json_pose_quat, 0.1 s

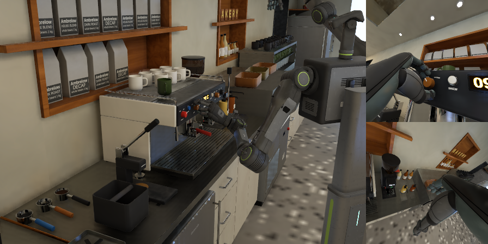R 699 8 882, 0 0 -100, 100 0 0, 114, tips 18 -13 147, 25 124 148, 5 125 149, -15 125 145, -33 123 122. L 410 635 361, 74 68 -5, 34 -44 -83, 47, tips 17 -23 148, 28 -87 149, 8 -87 149, -12 -49 77, -26 -46 71. Camera -1354 1320 892, 90 -31 -31, -32 -95 0
{"right": {"position": [0.699, 0.008, 0.882], "rotation": [0.000, 0.707, 0.707, -0.002], "gripper": 0.114, "thumb": [0.018, -0.013, 0.147], "index": [0.025, 0.124, 0.148], "middle": [0.005, 0.125, 0.149], "ring": [-0.015, 0.125, 0.145], "little": [-0.033, 0.123, 0.122]}, "left": {"position": [0.410, 0.635, 0.361], "rotation": [0.523, -0.720, 0.087, -0.448], "gripper": 0.047, "thumb": [0.017, -0.023, 0.148], "index": [0.028, -0.087, 0.149], "middle": [0.008, -0.087, 0.149], "ring": [-0.012, -0.049, 0.077], "little": [-0.026, -0.046, 0.071]}}

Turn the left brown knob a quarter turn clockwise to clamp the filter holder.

{"right": {"position": [0.700, 0.006, 0.882]}, "left": {"position": [0.397, 0.618, 0.360], "rotation": [0.521, -0.724, 0.082, -0.445], "gripper": 0.045, "thumb": [0.018, -0.025, 0.148], "index": [0.028, -0.087, 0.150], "middle": [0.007, -0.088, 0.149], "ring": [-0.012, -0.048, 0.078], "little": [-0.025, -0.046, 0.071]}}
